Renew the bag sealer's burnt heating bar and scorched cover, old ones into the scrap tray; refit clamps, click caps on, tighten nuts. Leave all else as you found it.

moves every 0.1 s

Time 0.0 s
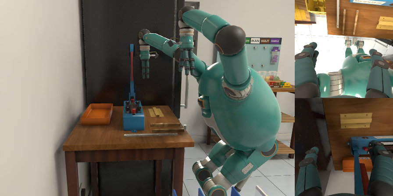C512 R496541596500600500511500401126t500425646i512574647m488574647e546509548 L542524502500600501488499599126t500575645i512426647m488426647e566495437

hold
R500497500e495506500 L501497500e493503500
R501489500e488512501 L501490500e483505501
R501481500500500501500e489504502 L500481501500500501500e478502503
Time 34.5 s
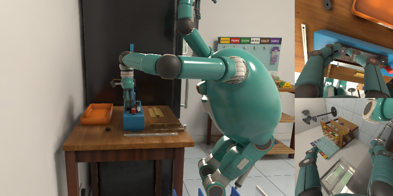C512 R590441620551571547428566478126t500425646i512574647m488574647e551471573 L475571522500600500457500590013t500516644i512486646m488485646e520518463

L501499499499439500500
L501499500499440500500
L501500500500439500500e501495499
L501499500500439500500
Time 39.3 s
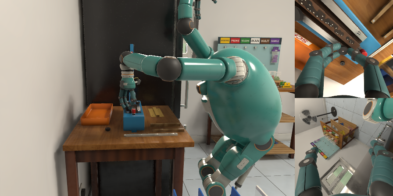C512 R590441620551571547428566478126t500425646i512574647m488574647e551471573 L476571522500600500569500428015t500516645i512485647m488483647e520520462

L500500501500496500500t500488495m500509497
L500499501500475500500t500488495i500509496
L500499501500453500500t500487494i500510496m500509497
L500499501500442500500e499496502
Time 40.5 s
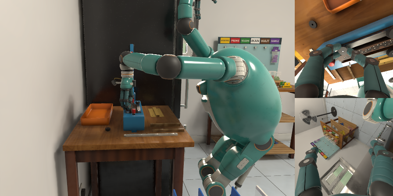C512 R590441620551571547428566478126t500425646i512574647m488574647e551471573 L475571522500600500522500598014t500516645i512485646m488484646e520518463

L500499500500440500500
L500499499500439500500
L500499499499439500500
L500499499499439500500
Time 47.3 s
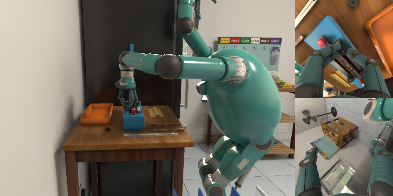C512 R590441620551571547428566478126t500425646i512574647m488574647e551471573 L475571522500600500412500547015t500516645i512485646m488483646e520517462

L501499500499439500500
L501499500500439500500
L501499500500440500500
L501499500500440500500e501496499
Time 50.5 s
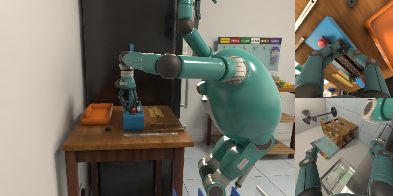C512 R590441620551572547428566478126t500425646i512574647m488574647e551471573 L475571522500600500420500560018t500518646i512483647m488483647e520518462

L500500500500459500500t500483493i500510496m500510496
L500499499500446500500m500511496
L501498499500443500500e501495499
L501498499499443500500
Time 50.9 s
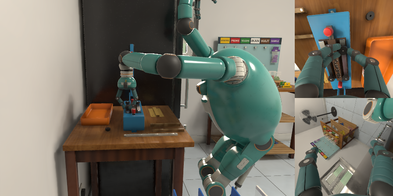C512 R590441620551571547428566478126t500425646i512574647m488574647e551471573 L475571522500600500400500504014t500516645i512485646m488485646e520517462

L501498499499443500500
L501498500500442500500
L502497500500442501500
L502497500500443501500
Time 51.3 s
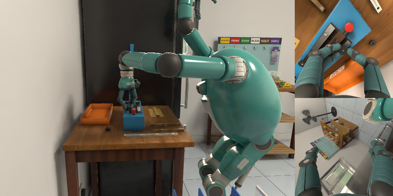C512 R590441620551571547428566478126t500425646i512574647m488574647e551471573 L475571522500600500439500421014t500516645i512485646m488485646e520516462

L501497500500443500500e500493501
L501497501500442500500
L501498500500444500500
L501499500500462500500
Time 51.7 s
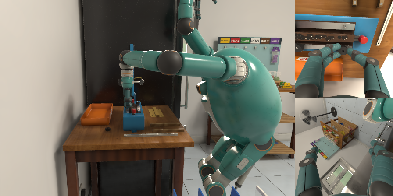C512 R590441620551572547428566478126t500425646i512574647m488574647e551471573 L476570521500600500519500402014t500516645i512485646m488485646e521514462

L501500501500484500500
L500500501
hold
hold
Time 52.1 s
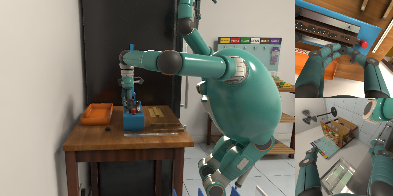C512 R590441620551571547428566478126t500425646i512574647m488574647e551471573 L476570522500600500532500405014t500516645i512485646m488485646e521514462

L500495500500503500500
L500490500500508500500
L500487501500524500500
L499488500500541500500
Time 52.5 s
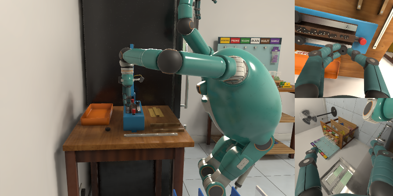C512 R590441620551571547428566478126t500425646i512574647m488574647e551471573 L476566522500600500516500401014t500516645i512484646m488485646e521513462

L497490501500552500500
L494492503500556500500
L492495505500558500500
L490497505500559500500
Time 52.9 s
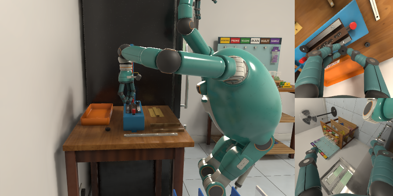C512 R590441620551571547428566478126t500425646i512574647m488574647e551471573 L473563523500600500440500420014t500516645i512484646m488485646e520513465

L488499505500558500500
L488500506500558500500
L488500506500559500500
L487500506500559500500e494499514
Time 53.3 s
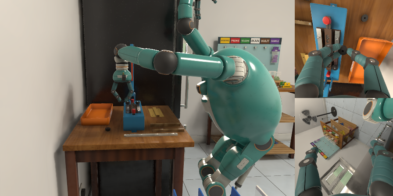C512 R590441620551571547428566478126t500425646i512574647m488574647e551471573 L468562525500600500400500494014t500516645i512484646m488485646e517515469

L487500506500558500500e495499513
L488501506500558500500e495500513
L488503507500559500500
L488506507500558500500
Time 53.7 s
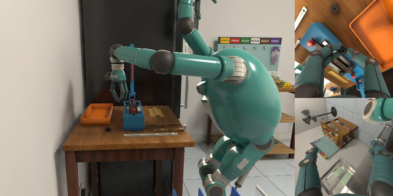C512 R590441620551572547428566478126t500425646i512574647m488574647e551471574 L463563528500600500431500572014t500516645i512484646m488485646e515515475

L490522505500547500500
L493540503500534500500
L497550501500518500500
L499551501501507501500
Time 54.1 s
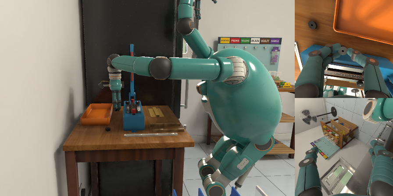C512 R590441620551572547428566478126t500425646i512574647m488574647e551471574 L460578530500600499476501597014t500516645i512484646m488485646e514522478

L500542500
L501529500500500500500t500488496i500508498m500509497
L501515500t500495498i500503499m500504499
L500506500t500501500i500499500m500499500
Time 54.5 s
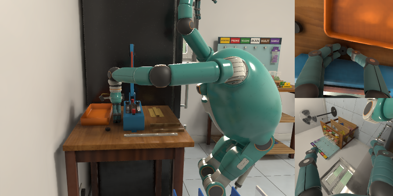C512 R590441620551572547428566478126t500425646i512574647m488574647e551471574 L460591530500600500477500597015t500516645i512484646m488484646e514529478

Lt500502500i500498500m500498500
Lt500503500i500497500m500497500
Lt500504500i500496500m500496500
Lt500505500i500495500m500495500
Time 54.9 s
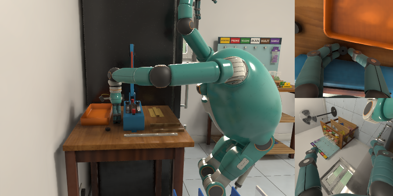C512 R590441620551572547428566478126t500425646i512574647m488574647e551471574 L460591530500600500477500597021t500519645i512481646m488481646e514529478

hold
Lt500503500
hold
hold
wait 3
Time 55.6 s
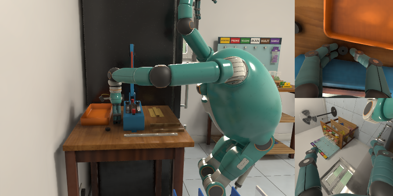C512 R590441620551571547428566478126t500425646i512574647m488574647e551471574 L460591530500600500477500597029t500524645i512477646m488477646e514529478

L500484500
L500466500
L499451501
L500446502500503500500
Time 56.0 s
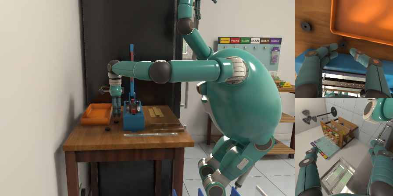C512 R590441620551571547428566478126t500425646i512574647m488574647e551471574 L460579530500600500477500597029t500524645i512477646m488477646e514523478

L504452506500520500500
L509466510500539499500
L511481514500550499500
L512492516500554499500
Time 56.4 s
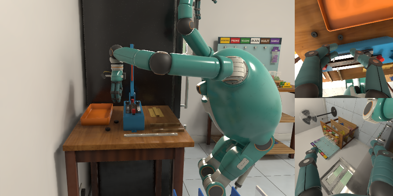C512 R590441620551571547428566478126t500425646i512574647m488574647e551471574 L463563534500600500525500597029t500524645i512477646m488477646e514516480

L512498516500555500500
L511499516500556500500
L511500516500556500500
L511501517500555499500
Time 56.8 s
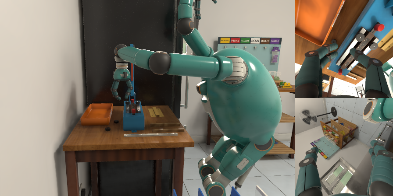C512 R590441620551571547428566478126t500425646i512574647m488574647e551471574 L468563540500600500588501547029t500524645i512477646m488477646e513516482

L510501517500555499500
L509500517501555499500
L508500516501553499500
L507500515500548500500
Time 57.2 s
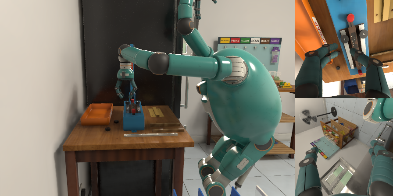C512 R590441620551571547428566478126t500425646i512574647m488574647e551471574 L472563548500600500595500469029t500524645i512477646m488477646e512517486

L504500512500537500500
L502501508500524500500
L500501504500513500500
hold
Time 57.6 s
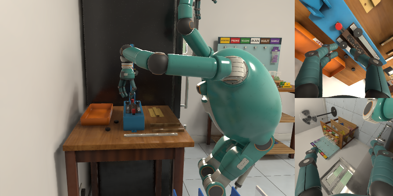C512 R590441620551571547428566478126t500425646i512574647m488574647e551471574 L473563552500600500575500434029t500524645i512477646m488477646e512517489

L500500500500501500500
hold
hold
L501510500500509500500
L501519500500517499500t500497500i500503500m500503500
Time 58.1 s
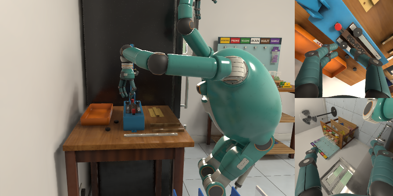C512 R590441620551572547428566478126t500425646i512574647m488574647e551471574 L473564552500600500571500430029t500524645i512477646m488477646e512518489

L501520499500513499500t500496500i500504500m500504500
L500515500500505500500t500496500
L500508500t500496500i500504500m500504500
Lt500496500i500504500m500504500
